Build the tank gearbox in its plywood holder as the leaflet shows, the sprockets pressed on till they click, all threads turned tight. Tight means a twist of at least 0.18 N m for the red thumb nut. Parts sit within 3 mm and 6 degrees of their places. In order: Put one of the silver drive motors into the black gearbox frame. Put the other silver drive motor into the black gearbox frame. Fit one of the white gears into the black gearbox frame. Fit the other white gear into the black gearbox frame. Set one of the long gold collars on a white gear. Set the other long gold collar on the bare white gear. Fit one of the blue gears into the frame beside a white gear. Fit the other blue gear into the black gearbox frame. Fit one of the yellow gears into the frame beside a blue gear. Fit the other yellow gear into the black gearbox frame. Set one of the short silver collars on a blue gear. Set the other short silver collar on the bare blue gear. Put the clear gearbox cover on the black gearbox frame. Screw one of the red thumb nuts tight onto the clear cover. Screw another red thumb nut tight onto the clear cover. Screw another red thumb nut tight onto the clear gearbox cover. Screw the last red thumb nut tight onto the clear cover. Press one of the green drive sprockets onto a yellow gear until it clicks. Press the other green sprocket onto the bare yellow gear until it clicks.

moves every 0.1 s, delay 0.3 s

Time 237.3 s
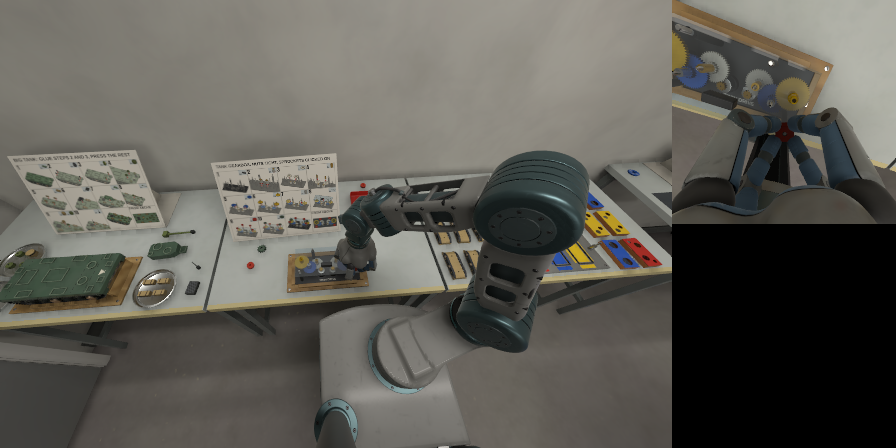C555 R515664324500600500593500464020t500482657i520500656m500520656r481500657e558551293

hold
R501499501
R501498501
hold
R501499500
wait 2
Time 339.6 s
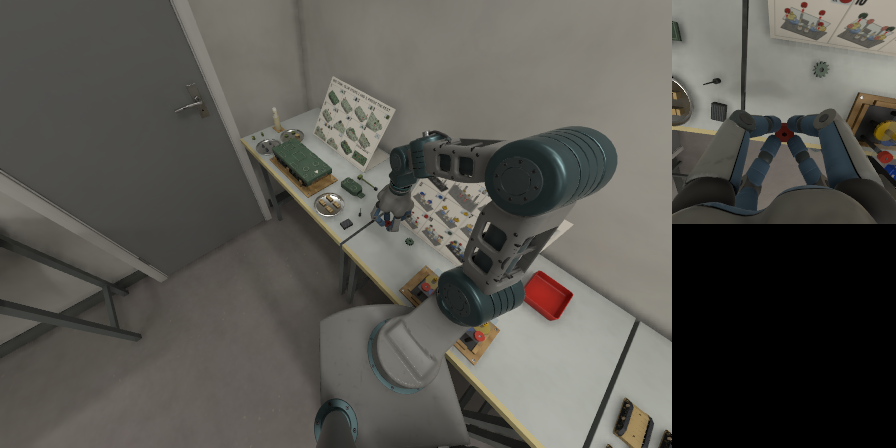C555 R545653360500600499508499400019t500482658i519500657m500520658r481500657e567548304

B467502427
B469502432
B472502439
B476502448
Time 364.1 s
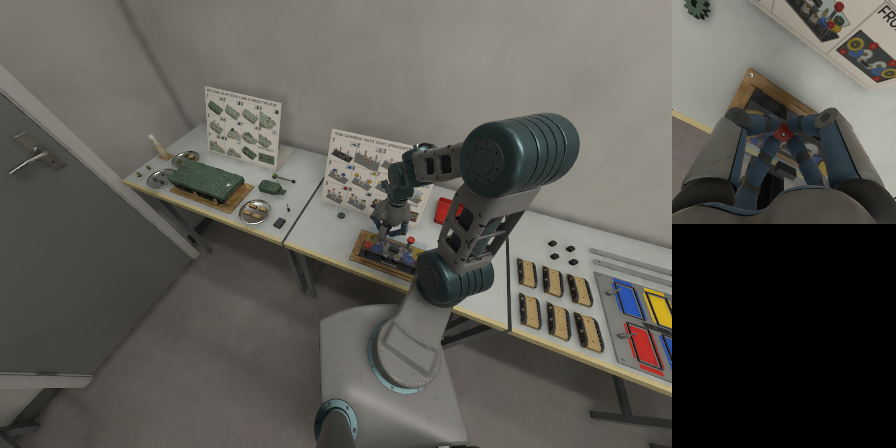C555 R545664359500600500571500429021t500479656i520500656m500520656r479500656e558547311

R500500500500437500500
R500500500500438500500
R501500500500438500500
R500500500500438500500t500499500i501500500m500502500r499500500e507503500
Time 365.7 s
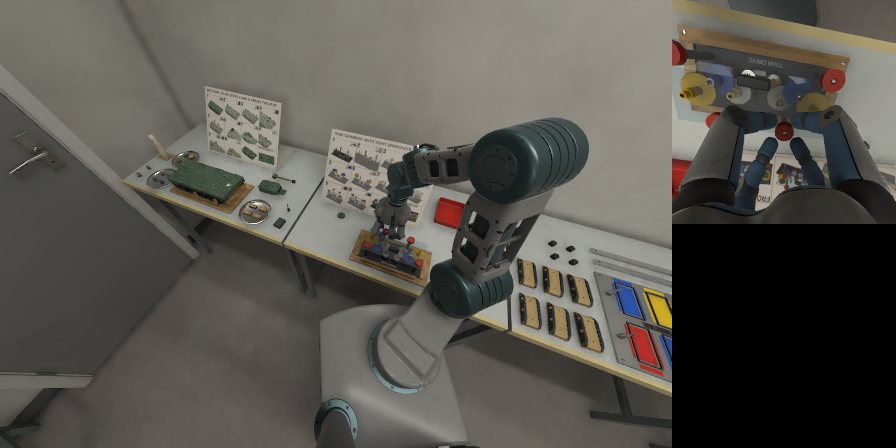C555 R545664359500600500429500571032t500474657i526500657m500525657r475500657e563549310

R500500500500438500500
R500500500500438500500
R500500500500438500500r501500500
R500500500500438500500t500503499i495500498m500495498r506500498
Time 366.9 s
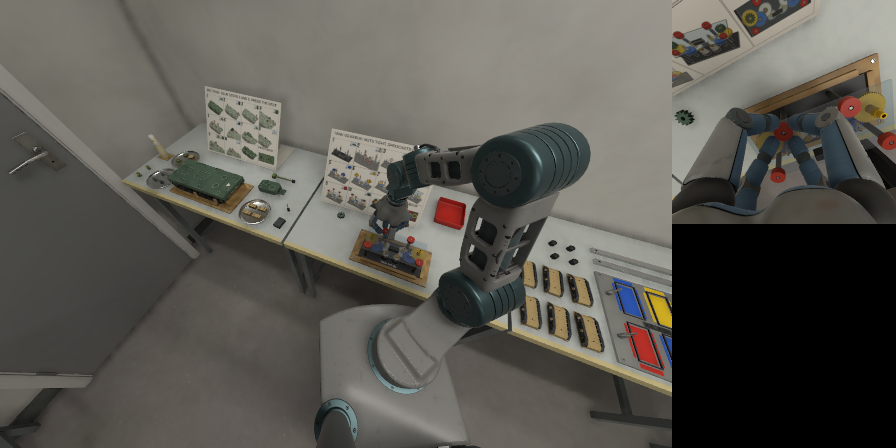C555 R545664359500600500487500401022t500479658i521500657m500520657r477500658e565550310

R499500500500563500500t500509496i489500494m500489494r514500494
R500500500500562500500m500488494
R500499500500562500500r510500496
R500499500500562500500e501500500
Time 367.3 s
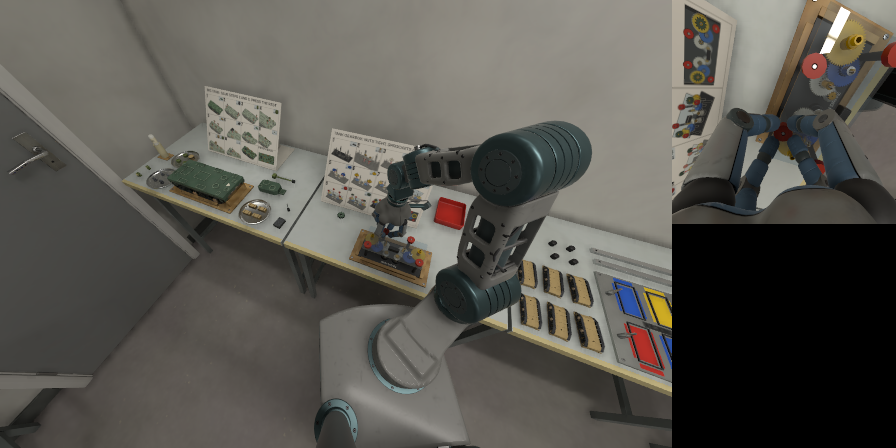C555 R545664359500600500415500447020t500480657i519500657m500519657r479500657e564549310

R500499500500562500500
R500499500500562500500
R500500501500563500500
R500499500500563500500
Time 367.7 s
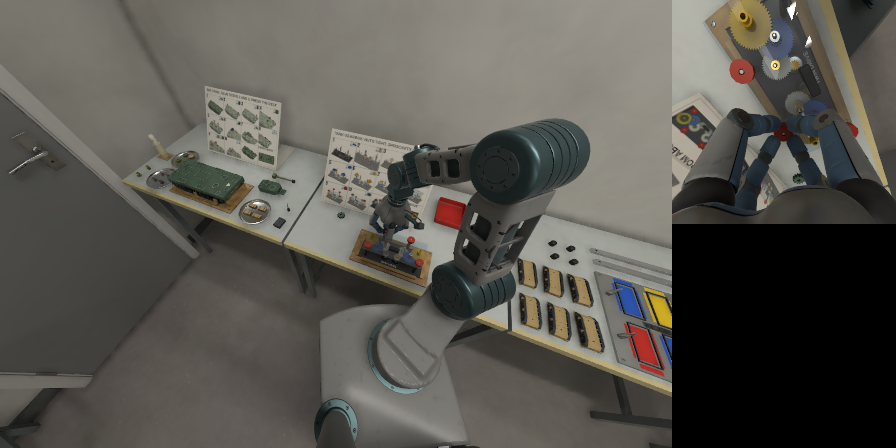C555 R545664359500600500403500523019t500481657i518500657m500519657r480500657e564549310

R500499500500562500500
R500500500500562500500
R500499500500562500500
R500499500500562500500e500500499
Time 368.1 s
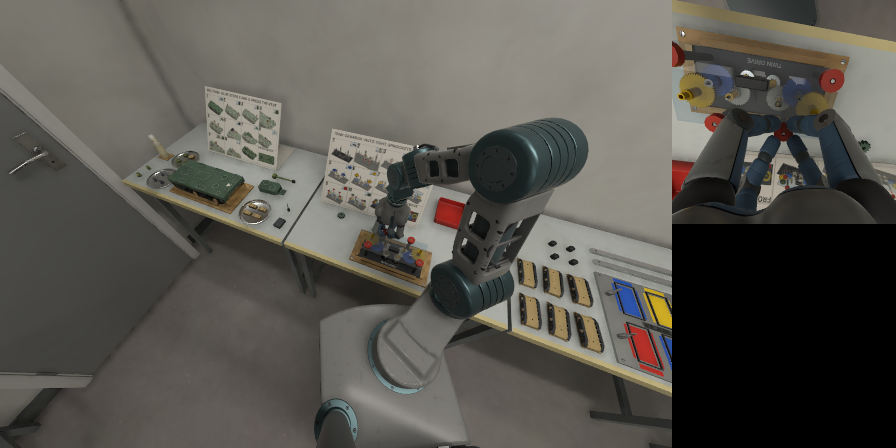C555 R545664359500600500468500595019t500481657i518500657m500519657r480500657e563549310

R500499500500562500500
R500499500500562500500
R500499499500562500500
R500499500500563500500
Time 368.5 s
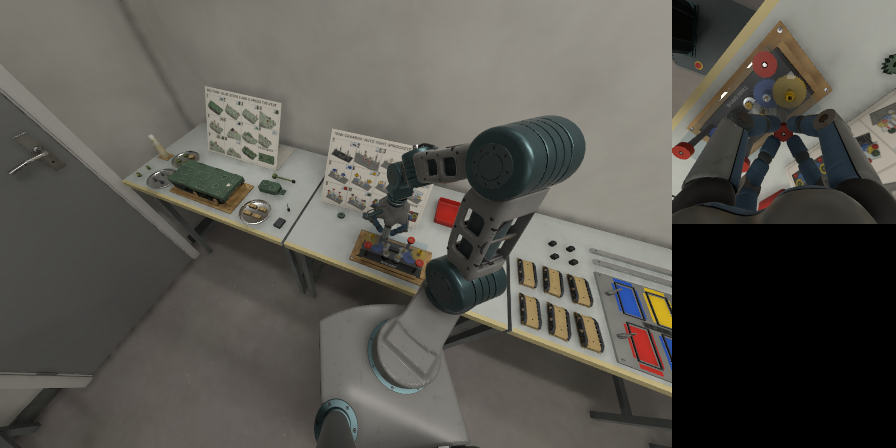C555 R545664359500600500554500584019t500481657i518500657m500519657r480500657e562548310

R500499500501563500500
R500500500500562500500
R500499499500562500500e498499500
R500499499500562500500
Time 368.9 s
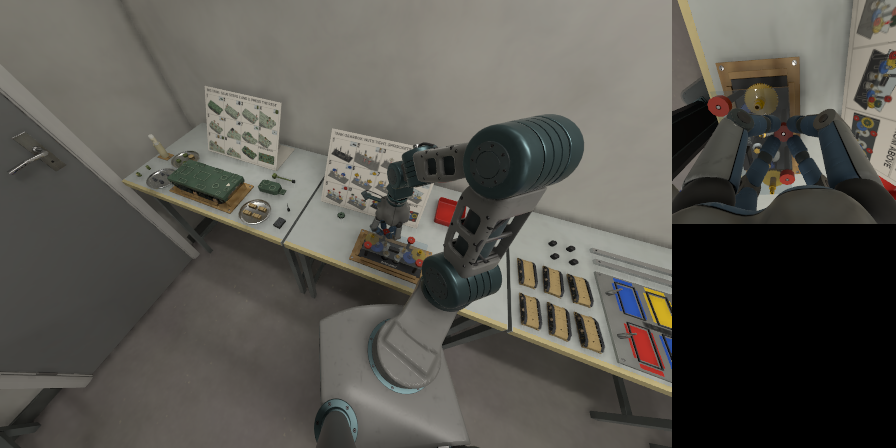C555 R545664359500600500599500510019t500481657i518500657m500519657r480500657e560548310

R500499499500558500500
R500500500500537500500
R499500500500515499500
Rt500504498i493500496m501492496r506500497
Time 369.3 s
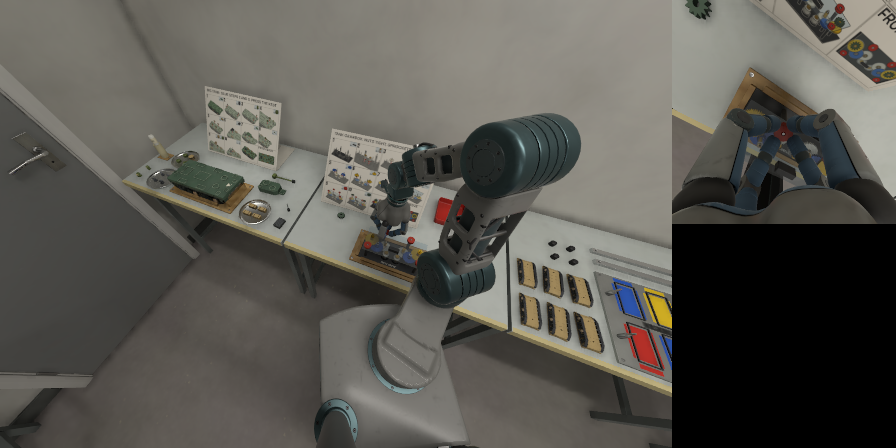C555 R545664359500600500571500429019t500481657i518500657m500519657r480500657e559547310

R500499500500500500500t500505498i492500496m501491496r507500497
Rt500506497i491500495m501490494r508500496
Rt500507497i489500495m501488494r509500496
Rm501488494
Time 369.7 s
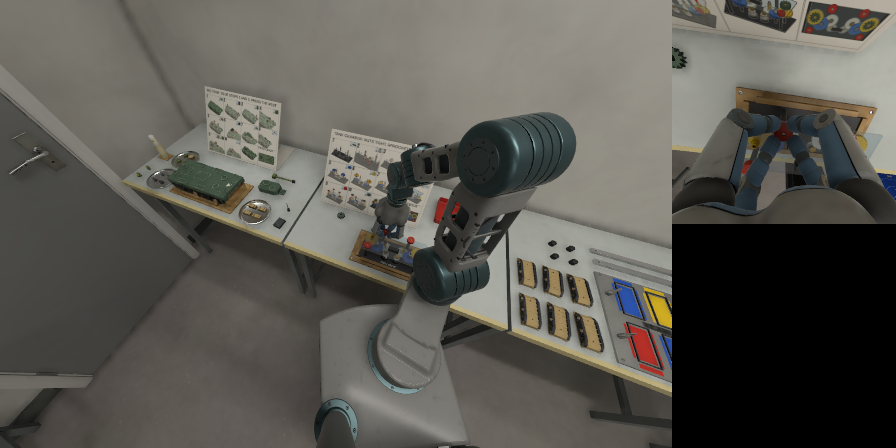C555 R545664359500600500553500415020t500480657i519500657m500519657r480500657e558547310

Rm501488494
Rm501488494
hold
R499499500500499500500t500504499i495500498m500494498r505500498
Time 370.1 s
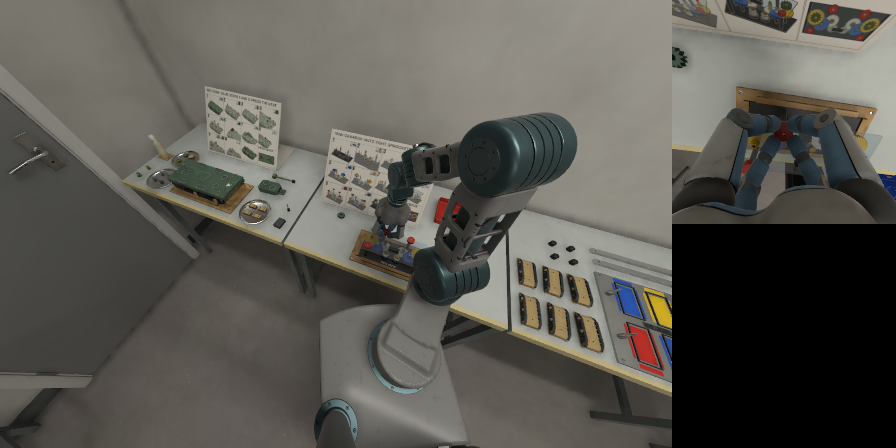C555 R545664359500600500553500415019t500481657i518500657m500519657r480500657e558547310

R500499500500497500500t500499500i500500499m500501500r499500500
R500499500500485500500t500498500i502500500m500502500r498500500
R500500499500464500500t500497500i503500500m500503500r497500500
R500500499500448500500
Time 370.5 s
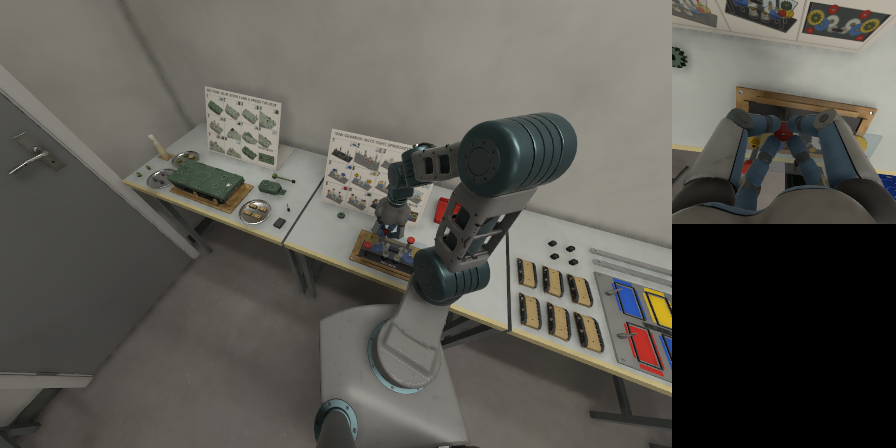C555 R545664359500600500553500415020t500480657i519500657m500519657r480500657e558547310

R500500500500443500500r499500500
R500500500500454500500t500505500m500496500r504500500
R500500500500475500500t500505500i501500500
hold
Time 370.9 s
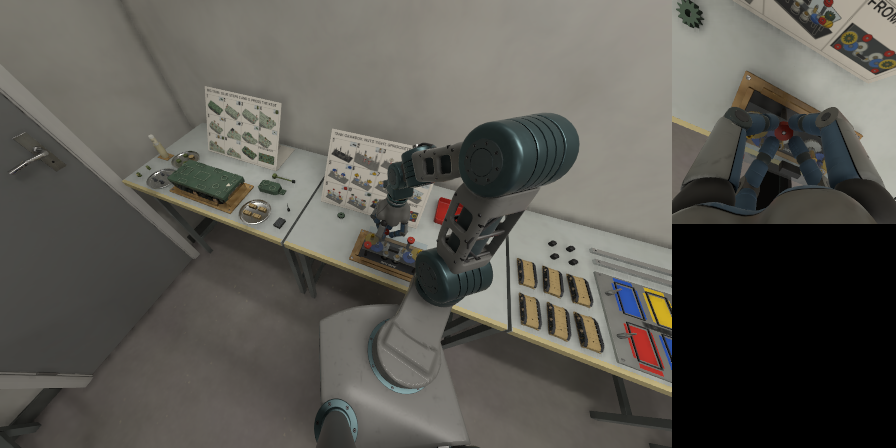C555 R545664359500600500585500447026t500477657i522500657m500522657r477500657e559547310

R500500500500500500500t500499500m500501500r504500500
R500500500500507500500t500505497i493500497m500493496r506500497
R500500500500516500500t500510495i485500494m500485493r513500494
R500500500500522500500t500511495i486500494m500485493r513500493e502501500
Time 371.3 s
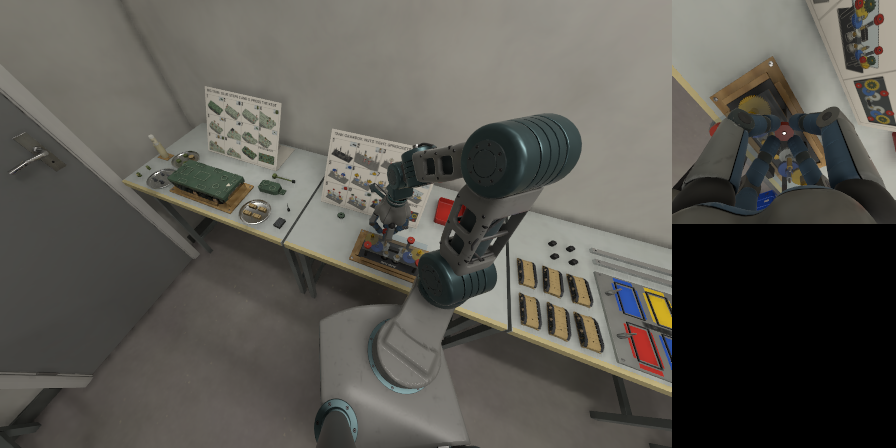C555 R545664359500600500599500488021t500480658i523500657m500521658r480500657e560547310

R500500500500524500500i489500495
R500500500500520500500t500511495i487500494m500484492r514500492
R500500500t500512494i485500492m500482490r516500491
Rt500513494i482500491m500479489r517500491
